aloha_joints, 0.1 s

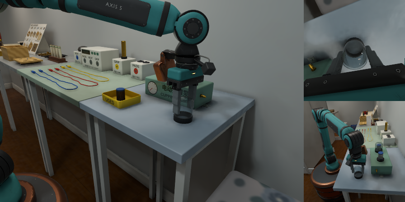R joints 55 10 94 0 76 -133, 454 -565 43, 0 0 -100, -98 21 0, 56. Camera -52 -805 275, 76 54 -36, 58 -81 1
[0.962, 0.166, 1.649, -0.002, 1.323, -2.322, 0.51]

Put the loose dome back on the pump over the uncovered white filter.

[0.962, 0.164, 1.633, -0.002, 1.344, -2.322, 0.42]
